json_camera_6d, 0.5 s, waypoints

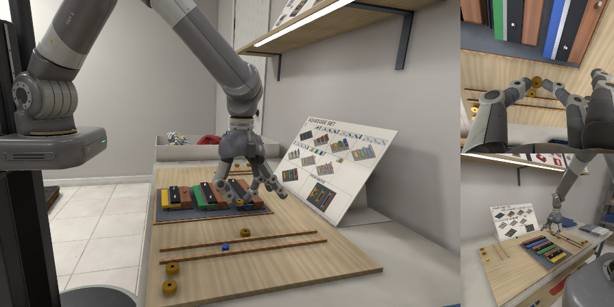R 25 112 642, -1 97 24, 93 -8 36, 19, tips 0 -23 176, 30 108 170, 0 19 178, -30 111 168. Base. Camera 341, 4 -97 -23
{"arm": {"position": [0.025, 0.112, 0.642], "rotation": [-0.369, -0.230, 0.900, 0.929, -0.076, 0.362], "gripper": 0.019, "thumb": [0.000, -0.023, 0.176], "index": [0.030, 0.108, 0.170], "middle": [0.000, 0.019, 0.178], "ring": [-0.030, 0.111, 0.168]}, "base": [0.000, 0.000, 0.000]}

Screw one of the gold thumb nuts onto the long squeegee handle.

{"arm": {"position": [0.033, 0.097, 0.664], "rotation": [-0.926, -0.119, 0.357, 0.376, -0.221, 0.900], "gripper": 0.004, "thumb": [0.000, -0.019, 0.175], "index": [0.030, 0.107, 0.170], "middle": [0.000, 0.012, 0.176], "ring": [-0.030, 0.114, 0.167]}, "base": [0.000, 0.000, 0.000]}
